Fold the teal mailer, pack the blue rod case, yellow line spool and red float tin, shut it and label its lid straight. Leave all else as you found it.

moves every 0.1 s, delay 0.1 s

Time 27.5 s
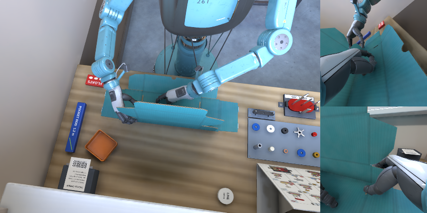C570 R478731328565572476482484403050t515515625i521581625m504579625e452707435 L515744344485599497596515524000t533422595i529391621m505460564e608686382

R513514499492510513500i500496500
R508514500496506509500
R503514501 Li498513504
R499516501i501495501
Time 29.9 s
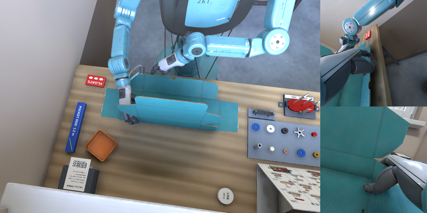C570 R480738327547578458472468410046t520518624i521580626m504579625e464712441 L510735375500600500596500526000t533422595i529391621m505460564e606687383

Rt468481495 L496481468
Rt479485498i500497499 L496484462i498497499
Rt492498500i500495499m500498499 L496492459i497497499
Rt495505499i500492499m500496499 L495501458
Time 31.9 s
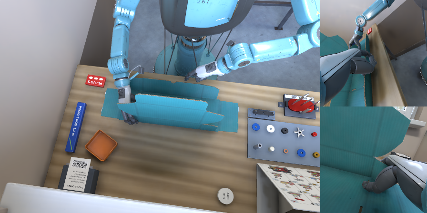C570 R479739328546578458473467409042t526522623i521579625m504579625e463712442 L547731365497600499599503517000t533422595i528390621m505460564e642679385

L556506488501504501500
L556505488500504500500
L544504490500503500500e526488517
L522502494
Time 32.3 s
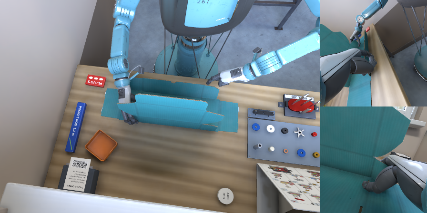C570 R479739328546578458473467409042t526522623i521579625m504579625e463712442 L571733360495600499599505511000t533422595i528390621m505460564e659674394

Rt490490502
L499501499
hold
R501511500501500502500
R501511499503500502500
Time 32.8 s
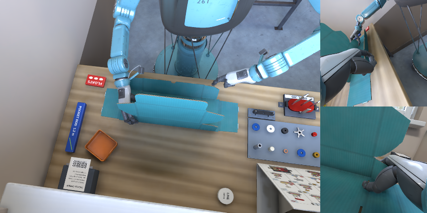C570 R479739328546578458473468409042t526522623i521579625m504579625e463712442 L576733359495600499599505509000t533422595i528390621m505460564e662672396

R500512498504500501500 L500501498
R500512497505500501500 L501504487
R500512497505500501500 L502505475
R500512498 L498500469
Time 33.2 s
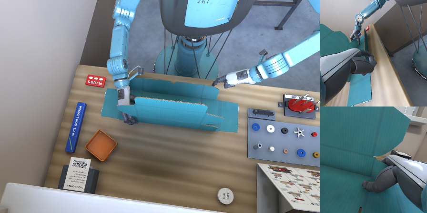C570 R479740327546580461472471408042t526522623i521579625m504579625e463712440 L576733358495600500599505509000t533422595i528390621m505460564e661672395

L492492470
L484489474
L478489478
L472493486i500499500
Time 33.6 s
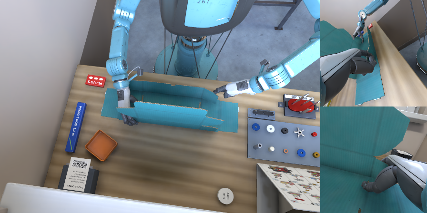C570 R479740327547581464472474407043t526520623i521579625m504579625e463712439 L574731346495600500599505509000t533422595i529391621m505460564e655672389

L469496494e479497485
L468500503i500497499
L470504510i500496499
L475508518
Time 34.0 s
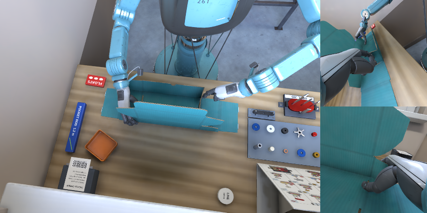C570 R479740327547581464472475407043t526520623i521579625m504579625e463712439 L562729343495600500599505509000t533422595i529393622m505460564e646671383

L482510521i501496499
L491508515i501497499
L499504503
L512500480500501500500
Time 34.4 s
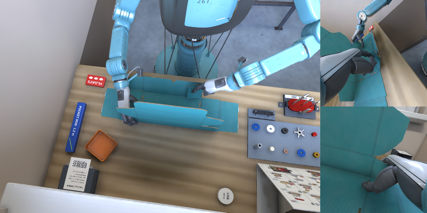C570 R479740327547581464472475407043t526521623i521579625m504579625e463712439 L554732350495600500599505510000t533422595i528388621m505460564e643674383

L524498462500500500500i501500499
L535498459500496503500i500501500
L541500465499492506500i500502500
L541503466498488507500
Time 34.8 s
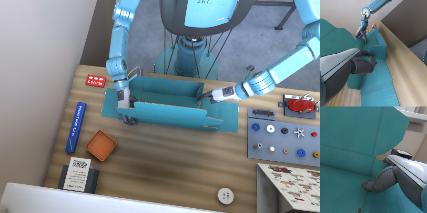C570 R479740327547581464472475407043t527520623i521579625m504579625e463712439 L561732341494600499599506510000t533422595i529388621m505460564e645673383

L537506464498487507500i500502501e512505510
L531509460498486508500e503507506
L524511458498485508500e494510502
L508510457497484507500e483511496
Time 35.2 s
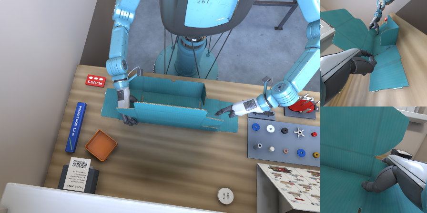C570 R479740327547581464472475407043t527520623i521579625m504579625e462712439 L578733324483598495594518528000t533422595i529390621m505460564e649676388

L491508462497485506500e477509492
L477505482498490504500
L471503505499496501500
L478501522
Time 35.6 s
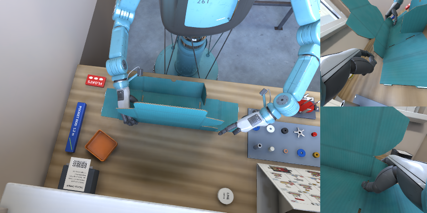C570 R479740327547581464472475407043t527520623i521579625m504579625e462712439 L578736310476596488585527544000t533422595i529390622m505460564e642680386

L487499530
L490500533
L485500531e514494505
L477500523
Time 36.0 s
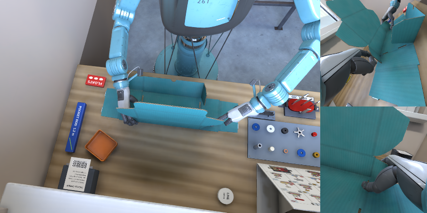C570 R479740327547581464472475407043t527521623i521579625m504579625e462712439 L570736321476596487584527546000t533422595i529390622m505460564e648679389

L471500515
L467500506i501499499
L467501497
L470502486
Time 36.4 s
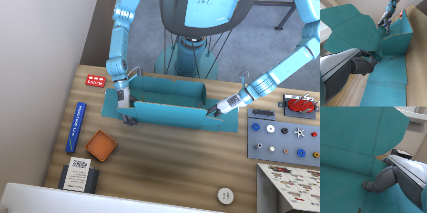C570 R479740327547581464472475407043t527521623i521579625m504579625e462712439 L559736328476596487585527546000t533422595i528391622m505460564e646679387

L475502479
L485501484
L497500495
L517499510
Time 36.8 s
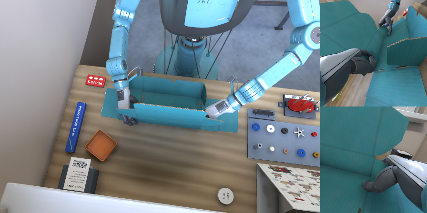C570 R479740327547581464472475407043t527520623i521579625m504579625e463712439 L549736323476596487585527545000t533422595i529391621m505460564e635680382

L534497520
L545493518502501496500e541486514
L547490511504503492500
L547488505505504489500
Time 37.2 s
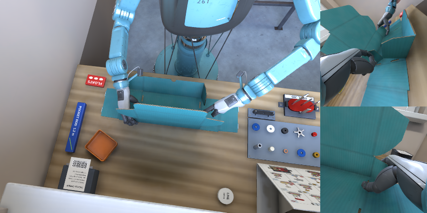C570 R479740327547581464472475407043t527521623i521579625m504579625e462712439 L558735328476596487585527546000t533422595i529390621m505460564e647677387

L548489503506504489500
L549491500506504488500i500500501
L549495499507505487500
L549497498507505486500
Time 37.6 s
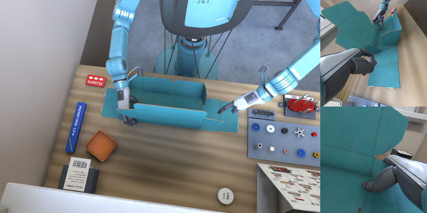C570 R479740327547581464472475407043t527521623i521579625m504579625e462712439 L582730331493600495590509542000t533422595i529389621m505460564e657669390

L546500497506504487500e507484500
L539509496504503492500
L529518496
L516516498501500499500
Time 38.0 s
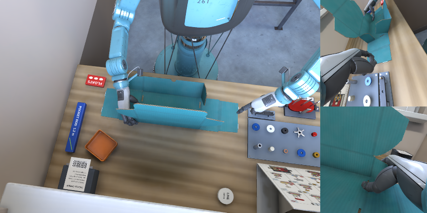C570 R479740327547581464472475407043t527521623i521579625m504579625e462712439 L601730331509600503593491536000t533422595i529390622m505460564e661664391

L505507498
hold
L499501499
hold
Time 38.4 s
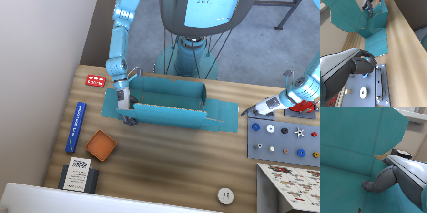C570 R479740327547581464472475407043t527521623i521579625m504579625e462712439 L606734330510599504593490536000t533422595i529390622m505460564e661665392

hold
hold
L499501498
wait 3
R501512500499501503500 L499503501501495497500
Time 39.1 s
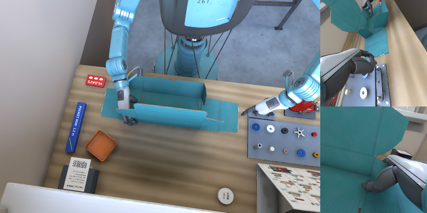C570 R479740327547581464472475407043t527521623i521579625m504579625e462712439 L605734330510599504593490536000t533422595i529390622m505460564e661665392

R502511500498501503500 L498506503503490495500
R502511500497500503500 L497507504503488494500
R502511500497500502500 L497507503503489494500
L497508501502493496500
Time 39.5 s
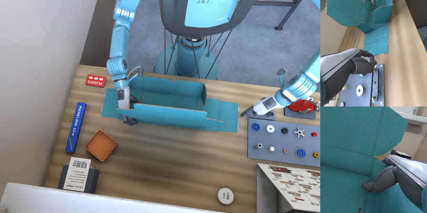C570 R479740327546580462472472408044t527520623i521579625m504579625e463712440 L605736332516598509586482547000t533422595i529390622m505460564e661665391

L497509500
L495507500
L492503500i500499499
L491499501
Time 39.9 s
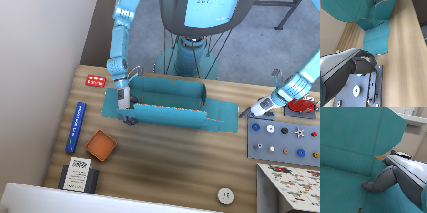C570 R479739327546580461472471408043t526520623i521579625m504579625e463712440 L603738332517598510584480551000t533422595i529390622m505460564e660665390

L493494501
L494486500i501498499
L493480500i502497499
L488478501i503496498e499487494
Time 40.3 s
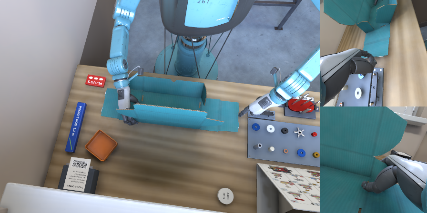C570 R479739327546580461472471408043t526520623i521579625m504579625e463712440 L601735333518598510583479551000t533422595i527394622m505460564e659664390

L483478501i504494498
L478478502
L475480503i505492497
L474493503i506489496
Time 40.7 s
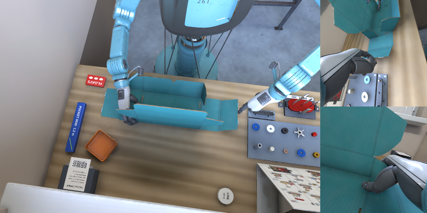C570 R479739327546580461472471408043t526520623i520579625m504579625e463712440 L597727333518598510583479552000t533422595i526398624m505460564e659659388

L476509504501501500500i507486495
L477521508501495502500i508482494
L477527514502489503500i509476492
L480525516502486504500i510470491
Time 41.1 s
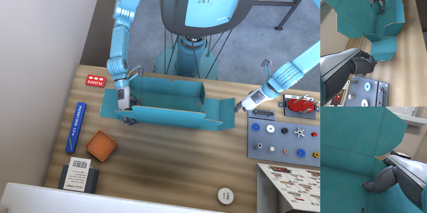C570 R478739327546580460472471409042t523523623i520581625m504579625e463712440 L589726334515598509579483558000t533422595i523412626m505460564e656659386

L483517516501485505500i511464489
L483511515501485506500i512461488
L483509514501485506500i516461487
L481509513501486506500i518460486
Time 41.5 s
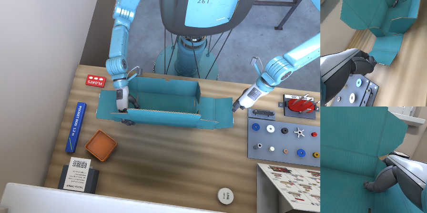C570 R477739327545579459470470409043t523524623i518584625m504580625e463712440 L587730338506599510562488577000t533422595i520412625m505460564e659664389

L480509513501487506500i520459484e496512502
L478508513501487506500i522460482
L477508512501488507500i524461481
L477508511501488507500i525467482
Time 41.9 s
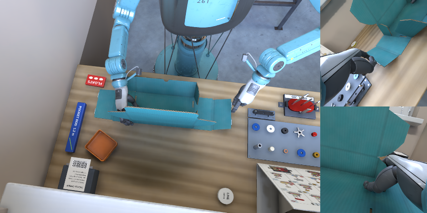C570 R476739327545579459469470410044t523525623i517585625m504581625e463712440 L585731342497600507540494592000t533422595i520397623m505460564e660669393

L477510511502489507500i527474482
L482512510503489505500i525494491
L487511509503487504500i516506502
L489511507504486503500i511512507
